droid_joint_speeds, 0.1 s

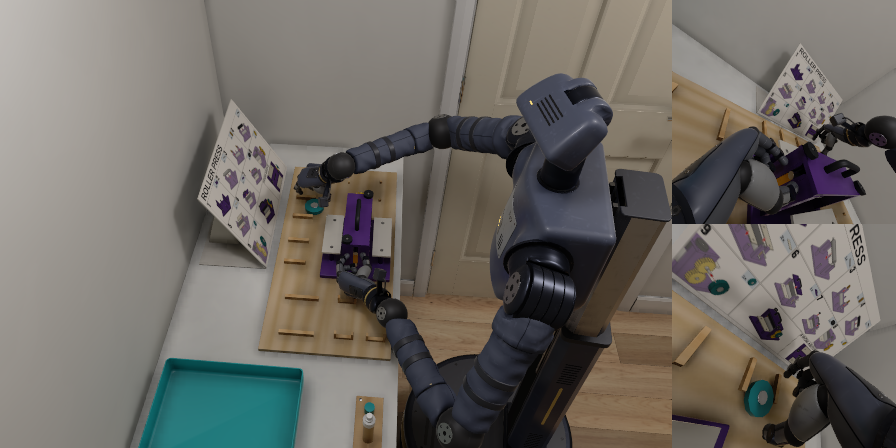R joints 50 40 -60 88 20 -79 46, 622 -305 879, -5 -34 -94, 99 -15 0, 47, tips 15 4 124, 16 89 125, 6 43 74, -10 40 66, -21 39 59. L joints 16 29 -56 108 -3 -19 125, 458 -67 913, 8 -98 -17, -98 -11 17, 15, tips 15 -26 124, 15 -67 125, 6 -44 75, -10 -40 66, -21 -39 59. Torso joints 736. Base. Camera 293 947 2147, 14 -67 -73, -98 -20 0

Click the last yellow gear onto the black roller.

[-0.06, -0.04, -0.02, -0.09, -0.06, 0.09, 0.03, 0.50, 0.000, 0.000, 0.000, 0.000, 0.000, 0.000, 0.000, 0.000, 0.000, 0.000, 0.000, 0.000, 0.000, 0.000, 0.000, 0.00, 0.00, 0.00, 0.00, 0.01, 0.00, 0.00, 0.84, 0.000, 0.000, 0.000, 0.000, 0.000, 0.000, 0.000, 0.000, 0.000, 0.000, 0.000, 0.000, 0.000, 0.000, 0.000, -0.001, 0.000, 0.000, 0.00]
